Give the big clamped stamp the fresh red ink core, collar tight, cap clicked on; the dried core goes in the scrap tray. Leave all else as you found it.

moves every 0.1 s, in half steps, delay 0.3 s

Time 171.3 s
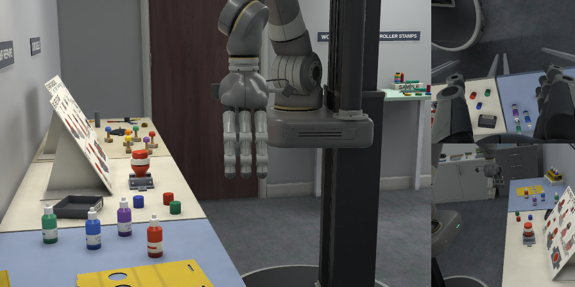C511 R517563538500600500501500400152t500408676i530590678m500590678r470590678e533445622

hold
R491494511500510500500
R476484530500528500500
R458480552500540500500
R442484566500548500500
R434490577500554500500
R431494582500556500500
R430496584500558500500
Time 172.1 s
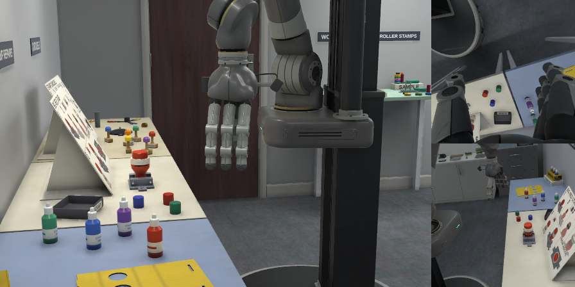C511 R510560546500600500478500402152t500408676i530590678m500590678r470590678e534442627

R428496583501562498500
R430496584503562499500
R430496584502560501500
R434498577502556501500
R439500571500552500500
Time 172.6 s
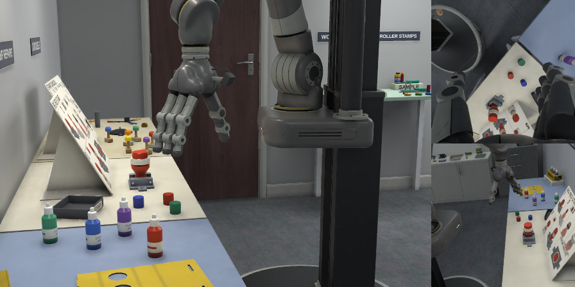C511 R492559566500600499433500426152t500408676i530590678m500590678r470590678e537438638

R453506556500548500500
R468512539502542501500
R481514521502528501500
R492506509502512501500
hold
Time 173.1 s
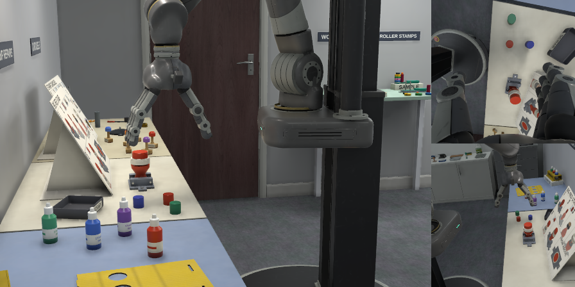C511 R474559587501600499403500475152t500408676i530590678m500590678r470590678e536437643

hold
hold
Ri500503499r500503499
Ri500513494r500513494
Ri500520490r500520490
Ri500528483r500528483
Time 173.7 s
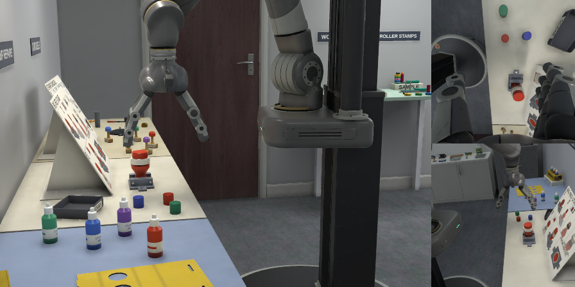C511 R472561589500600500401500484152t500408676i530590678m500590678r470590678e535437643

Ri500522485r500522485
Ri500512491r500512491
Ri500506494r500506494
hold
Rt500501500m500499500
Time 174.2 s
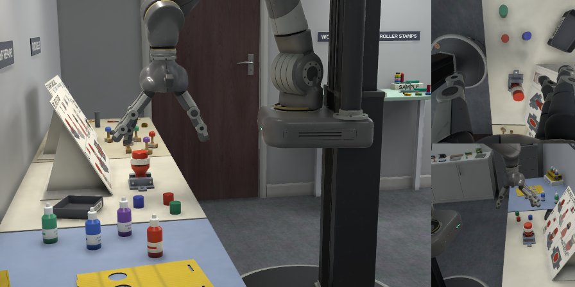C511 R472561589500600500401500483152t500407676i530618663m500590678r470618663e535437643

R493496508500510500500t500509500m500491500
R482490522499528502500t500512500m500488500
R469490540499542502500t500511500m500489500
R458496556499548502500t500509499m500490499
R448506564501552503500t500508499m500489499
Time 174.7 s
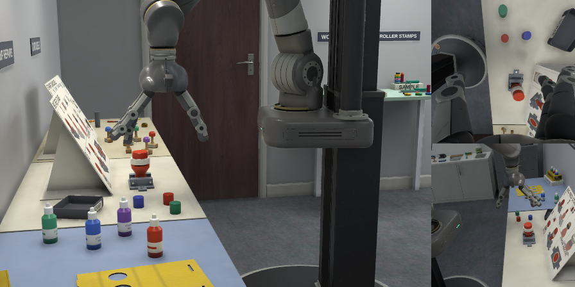C511 R472560590500600500401500486152t500410676i530619662m500587679r470619662e535437643

R446512568502556501500t500507500m500489500
R452514562502556501500t500506500m500488500
R461516551501554503500t500507500m500488500
R475516534501550503500t500508500m500488500
R487516518501542503500t500508500m500488500
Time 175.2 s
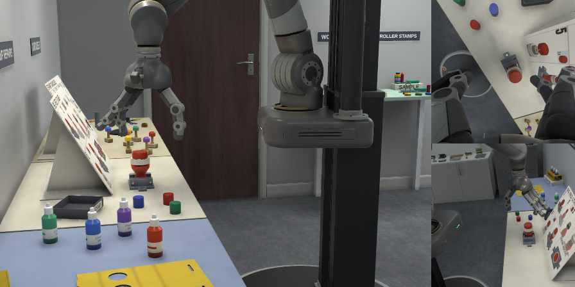C511 R459560605499600501406498533120t500425676i530619662m500568678r470619662e533438645

R493510508502528501500t500509500m500488500
R498504503502512501500t500509500m500488500
Rt500509500m500488500
Rt500510499m500495500
Rt500510500m500495500
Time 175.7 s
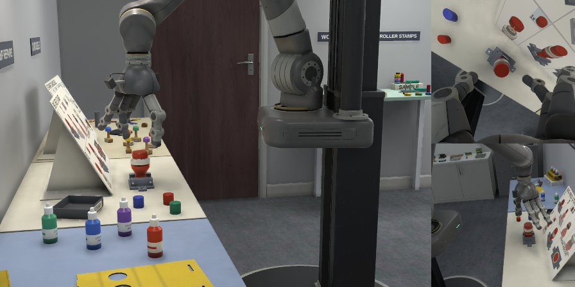C511 R453564613498600502428497569092t500435676i530619662m500551678r470619662e529439644

Rt500510500
Rt500512500
Rt500507500m500499500
Rt500507499i500504496m500487498r500504496
Rt500503500i500506495m500499500r500506495
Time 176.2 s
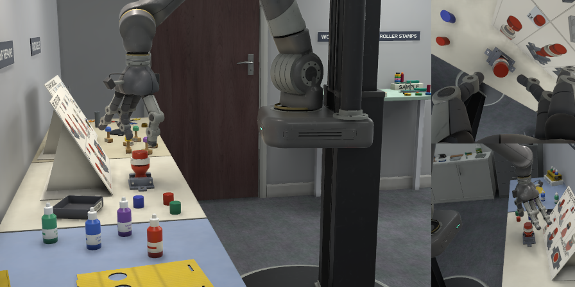C511 R453564613497600502429497570071t500447676i530619662m500541678r470619662e529439644

Rt500507499i500505496m500493499r500505496
Rt500503500m500506501
Ri500503497r500503497
hold
R501502498t500502500m500501500
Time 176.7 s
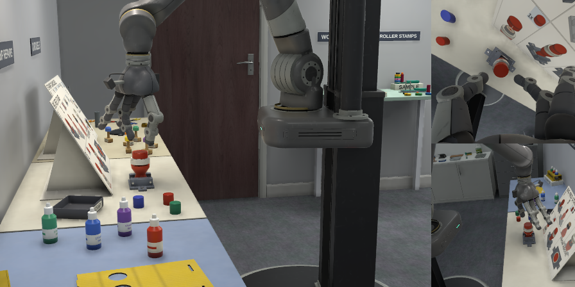C511 R453564613497600502429497570054t500456676i530620661m500534678r470620661e529439644

R502518497
R503532495498500499500
R502534497
R501528498
R500520500500500500500
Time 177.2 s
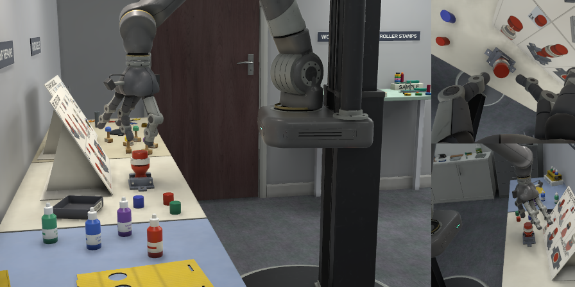C511 R453566613497600502429497570054t500460676i530625657m500538678r470625657e528439644

R500516500
R500510500
R500506500
hold
hold
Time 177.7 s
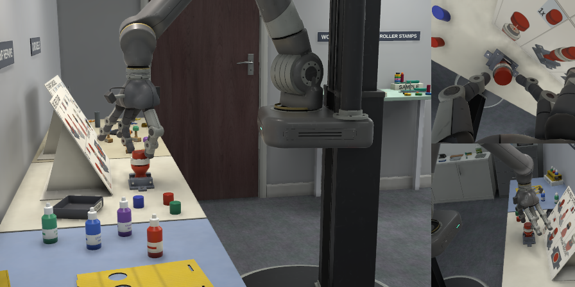C511 R453573612498600502429497570054t500461676i530625657m500538678r470625657e524441642

R500500500
hold
Rt500504500m500496500
Rt500512500m500488500
Rm500488500
R500500500500502500500t500511500m500489500
Rt500506499i500497502m500489497r500497502
R500500500500502500500t500517494i500493506m500472489r500493506
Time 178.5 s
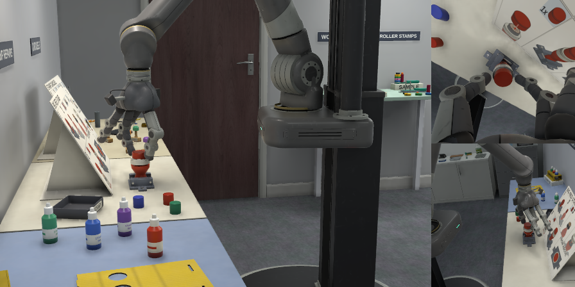C511 R453574612498600502429497570046t500464676i530625657m500534678r470625657e524441641

Rt500527488i500493506m500457478r500493506
R500500500500502500500t500529487i500492506m500456477r500492506
Rt500531486i500492506m500453475r500492506
R500494500i500492506r500492506
R499490502i500492505r500492505
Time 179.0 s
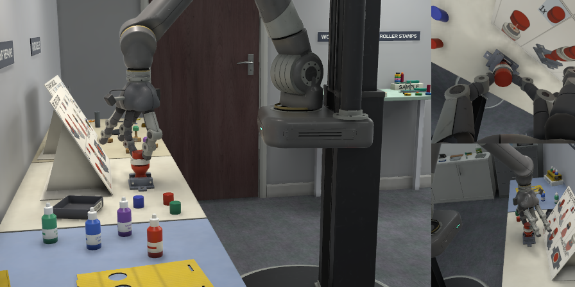C511 R453574612498600502430497571033t500471676i530621660m500527678r470621660e524442641

R499486502i500492505r500492505
R500482500i500492505r500492505
R502476501t500530487i500492505r500492505
R502472504i500492504r500492504
R507480520
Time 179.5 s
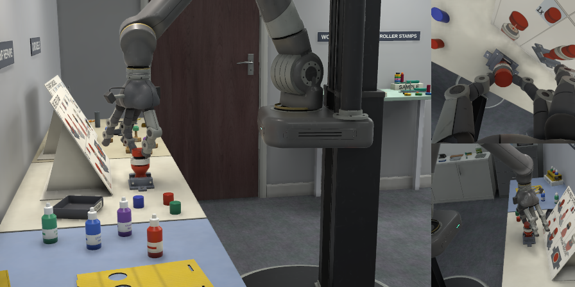C511 R453573612498600502430497572032t500472675i530609669m500527678r470609669e525441642

R511494541501502498500i500496502r500496502
R516510560i500496502r500496502
R519526574500502500500
R521538575500504500500
R520548568
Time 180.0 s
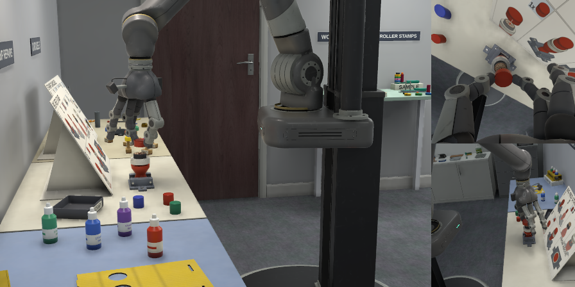C511 R454567617498600502431497572032t500472675i530598675m500527678r470598675e529439645

R515558553500502500500
R511564537500502500500
R507558520500502500500
R504546509502502501500
R502536504
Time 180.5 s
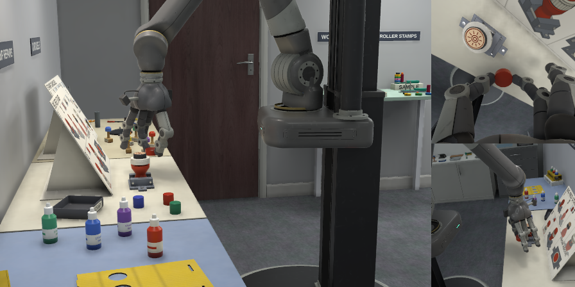C511 R459579635498600501432498574032t500472675i530595677m500527678r470595677e527439649

R500528500
R498518499
R500508500
R500502500
hold
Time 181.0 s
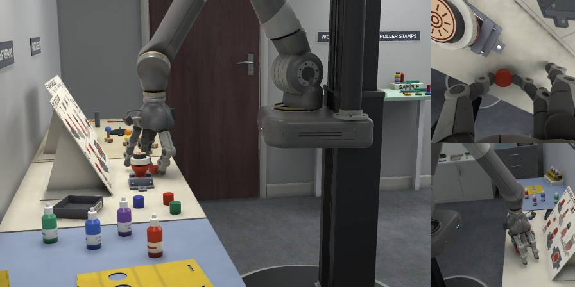C511 R460591638499600502433497574032t500472675i530595677m500527678r470595677e519443646

hold
R500500500500502500500t500516495m500474491
Rt500499500m500499500
Rt500498500m500501500
R500500500500502500500t500497500m500502500
R500498500t500496500m500502499
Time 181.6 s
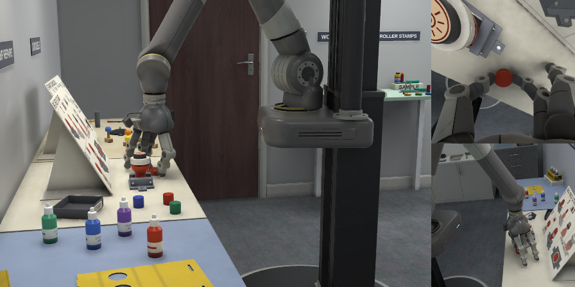C511 R460592638499600502434498575032t500472675i530595677m500528678r470595677e518443646

Rt500492500i500509496m500507499r500509496
R500494500t500487501i500517491m500511500r500517491
R500488500i500523486r500523486
R500480500i500519487r500519487
R500470500500506500500t500497500m500502500
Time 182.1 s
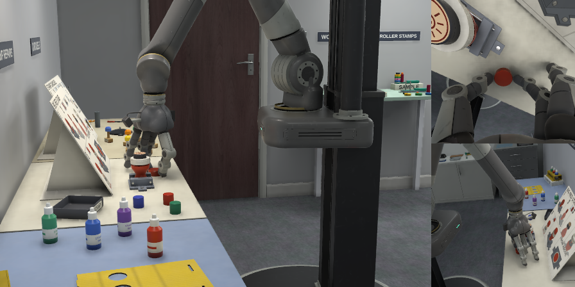C511 R460592638499600502435498576045t500466675i530599675m500534678r470599675e518443646

R500454500500528500500i500507494r500507494
R499440497500554500500i500504496r500504496
R496426484500574500500i500503497r500503497
R492420467500584500500i500504496r500504496
R483438446500586500500i500503497r500503497
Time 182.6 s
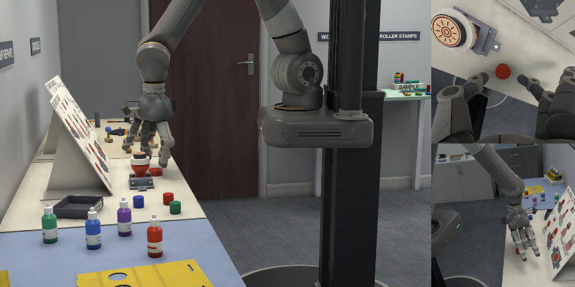C511 R460583638499600502447498585061t500457676i530621660m500541678r470621660e524440648

R479462429499586497500
R476488419499588497500
R477506417500588500500i500503497r500503497
R482524436500578500500i500503497r500503497
R488536461499568502500i500503497r500503497
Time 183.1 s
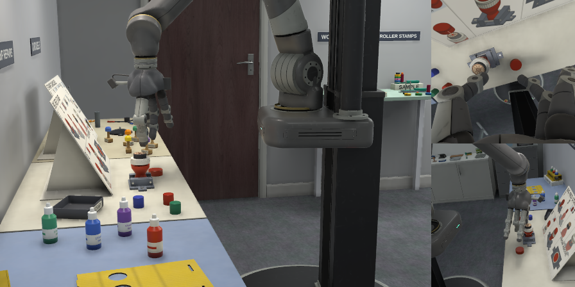C511 R456567625501600502525498597061t500457676i530619662m500542678r470619662e532438646

R496536484499544502500i500507494r500507494
R500530496
R500524500i500508493r500508493
R499518502i500503497r500503497
R500512500
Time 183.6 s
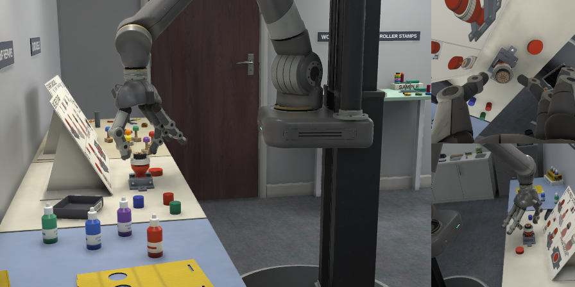C511 R453574612502600502575498566061t500457676i530620661m500542678r470620661e526443634

R502508501
R502504501
R500502500
hold
hold
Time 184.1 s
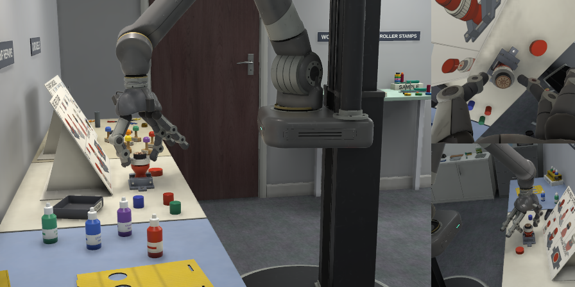C511 R453578612501600501575498567061t500457676i530624657m500542678r470624657e524444632

Rt500503500m500497500
Rt500511500m500489500
R500500500500498500500t500512500m500488500
Rt500508500m500493500
Rt500508498i500497502m500488497r500497502
R500500500500498500500t500519494i500493506m500471489r500493506
Rt500530488i500493506m500455479r500493506
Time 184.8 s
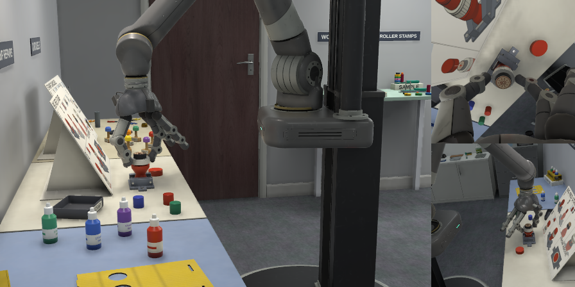C511 R453579612501600501574498567047t500464676i530625657m500534678r470625657e523444632

R500498500500498500500t500531488i500492506m500454478r500492506
Rt500532488i500492506m500453478r500492506
R500498500500498500500i500492506r500492506
Ri500492505r500492505
Ri500492505r500492505
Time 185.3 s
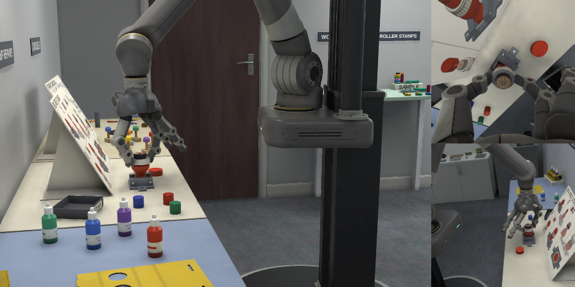C511 R453579612501600501573498568041t500467675i530617663m500531677r470617663e523444632

R500498500500498500500i500492505r500492505
Ri500492505r500492505
R500498500500498500500i500492504r500492504
hold
hold
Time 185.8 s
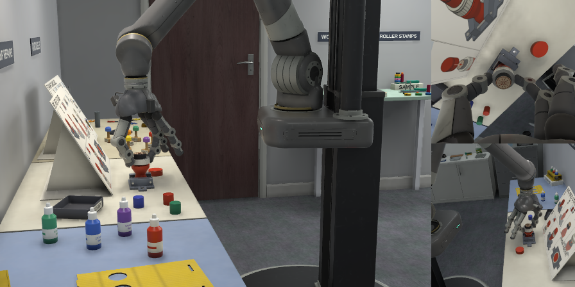C511 R453579612501600501572498569041t500467675i530605671m500531677r470605671e523444632

Ri500497501r500497501
hold
R502496501
hold
R500496500
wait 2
Ri500496501r500496501
Ri500492503r500492503
Ri500492502r500492502
Ri500492502r500492502
Ri500494501r500494501
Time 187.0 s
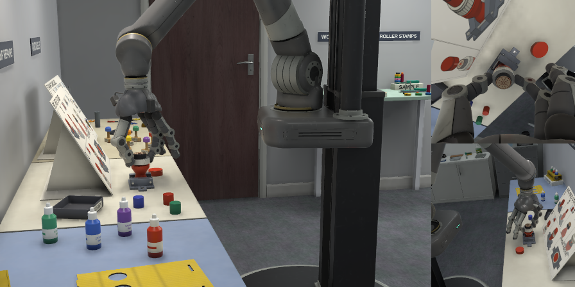C511 R453579612501600502572498570041t500467675i530594676m500531677r470594676e523444632

Ri500493501r500493501
Ri500493501r500493501
hold
hold
hold
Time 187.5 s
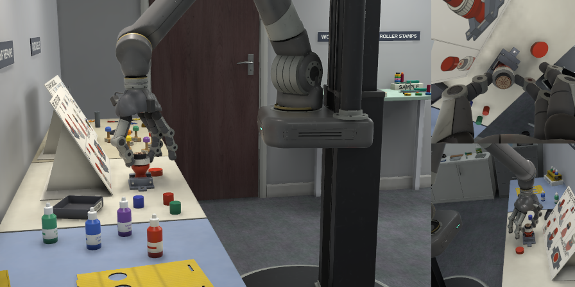C511 R453579612501600502572498570041t500467675i530581679m500531677r470581679e523444632

hold
R502494501
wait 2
R500494500500488500500
R499494502500474500500
R499494502500458500500
R502494501500440500500
R502494501499420502500
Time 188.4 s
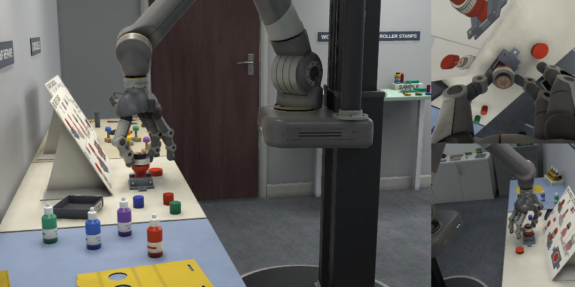C511 R453579612501600502567498574041t500467675i530578680m500531677r470578680e523444633

R500494500500406500500
R500494500500402500500
R499494502498400499500
R499494502498400499500
R500494500500400500500
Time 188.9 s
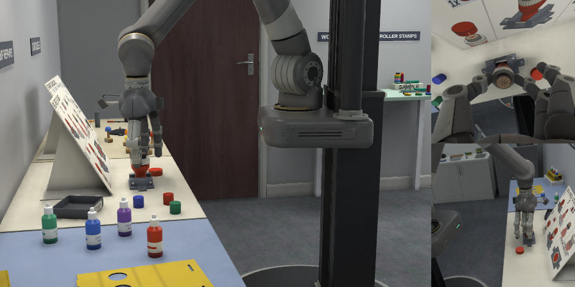C511 R453579612500600502502498600041t500467675i530578680m500531677r470578680e522443636

R500494500500400500500
R500494500500400500500
R500494500500400500500
R500494500498400499500
R500494500498398499500
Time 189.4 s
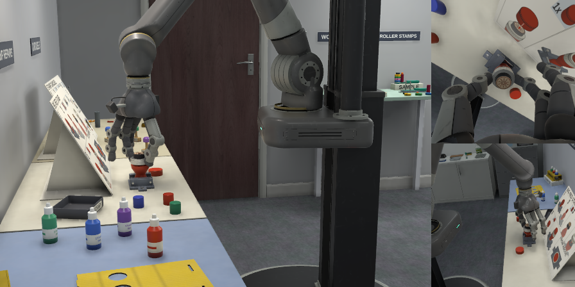C511 R453579612499600502419498558041t500467675i530578680m500531677r470578680e520443642

R500494500500400500500
R500494500500400500500
R500494500500400500500
R500494500500400500500
R500494500500400500500
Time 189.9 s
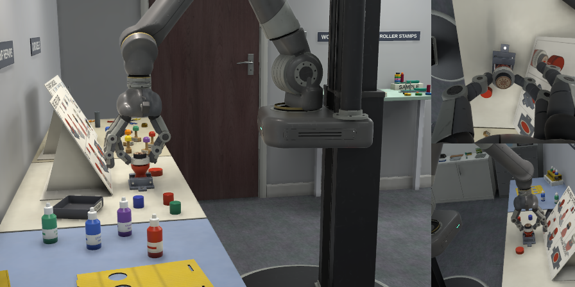C511 R453579612498600500406498466041t500467675i530578680m500531677r470578680e519443648

R500494500500400500500
R500494500500398500500
R501494498501400498500
R501494498501400498500
R501494498500400500500
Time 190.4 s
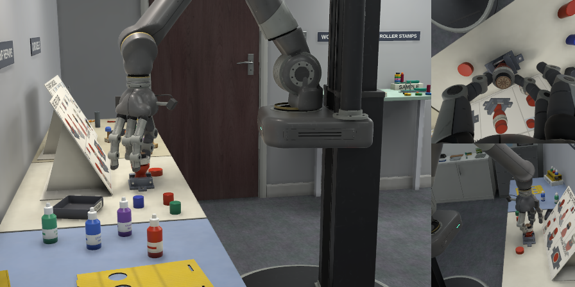C511 R453578612499600498475498403041t500467675i530578680m500531677r470578680e516443653

R500494500500400500500
R500494500500400500500
R500494500500400500500
R502494501500400500500
R502494501500402500500
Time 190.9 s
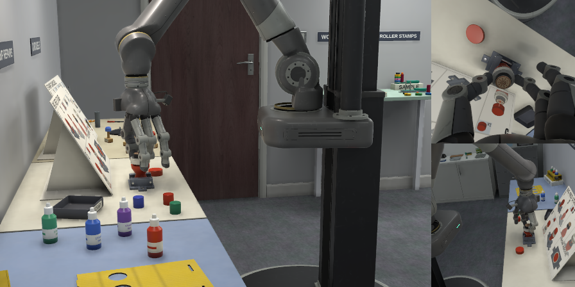C511 R453578612501600499566498425041t500467675i530578680m500531677r470578680e512445659

R500494500500418500500
R500494500500438500500
R502494501500466500500
R502494501500490500500
hold
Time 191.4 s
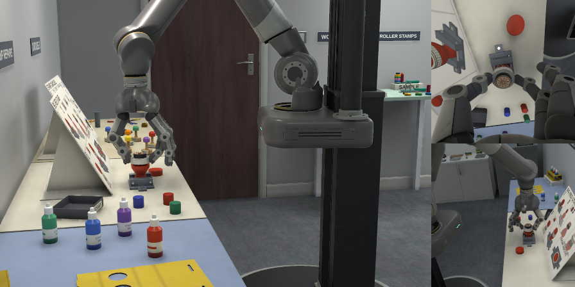C511 R453578612502600500600498502041t500467675i530578680m500531678r470578680e508447665

hold
Rt500517495i500497500m500475492r500497500
R502494501500502500500t500501500i500499500m500499500r500501500
Rt500498500i500501500m500501500r500501500
R502496501500502500500t500498500i500502500m500502500
Rt500497499m500503499
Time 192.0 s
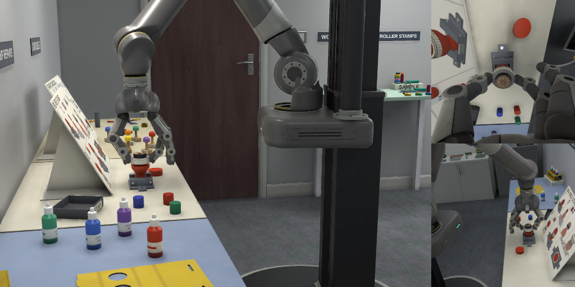C511 R453578612502600500599498512042t500467676i530576680m500532678r470576680e507448666

R500500500500504500500t500493500i500512497m500507500r500512497
R500500500500514500500t500491500i500529490m500507500r500529490
R500500500500530500500t500494500i500532488r500531488
R500498500500560500500i500523489r500524488
R500496500500588500500i500519488r500519487
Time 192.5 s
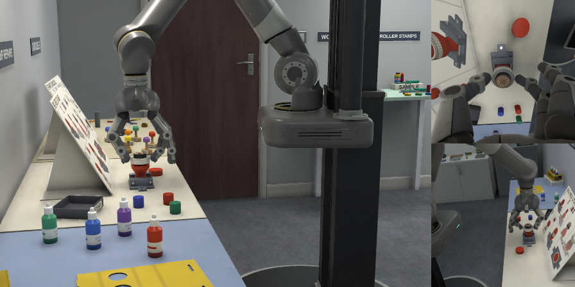C511 R453578612502600500600498508053t500461676i530584678m500538678r470584678e508448666

R500492500500600500500i500514489
R502488501500600500500i500511492r500509493
R502482501500600500500r500505496
R500478500500602500500i500504496r500504497
R500476500500600500500
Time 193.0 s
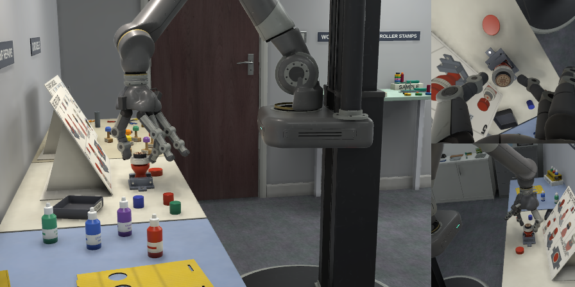C511 R453577612502600499580498440061t500456676i530621661m500541678r470620661e511445662

R500474500500600500500
R500474500500600500500
R500478500500600500500
R500482500501600498500
R500484500500600500500
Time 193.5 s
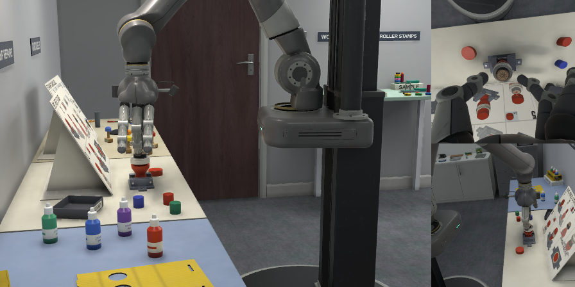C511 R453571612500600498505498400061t500456676i530624657m500541678r470625657e519442657

R500490500500598500500
R502496501500596500500
R500498500500596500500
R501498498500596500500
R500502500500596500500
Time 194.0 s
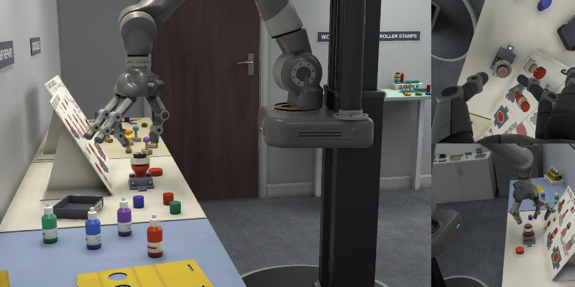C511 R453566612498600499420498440061t500456676i530625657m500541678r470625657e524440653

R500506500500596500500
R500514500500596500500
R500524500500596500500
R500534500500594500500
R501540498500594500500
